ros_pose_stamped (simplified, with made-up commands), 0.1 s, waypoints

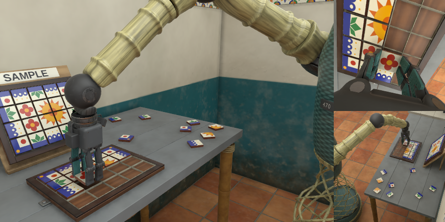R 889 17 51, 6 -6 -100, -71 69 -9, 49. Base. Camera 723 670 410, -8 -96 -28, -100 9 -1
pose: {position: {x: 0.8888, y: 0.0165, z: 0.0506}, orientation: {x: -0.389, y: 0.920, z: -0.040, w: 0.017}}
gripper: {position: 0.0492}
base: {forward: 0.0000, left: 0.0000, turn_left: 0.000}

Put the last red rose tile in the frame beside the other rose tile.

pose: {position: {x: 0.8893, y: 0.0159, z: 0.0389}, orientation: {x: -0.391, y: 0.919, z: -0.039, w: 0.015}}
gripper: {position: 0.0424}
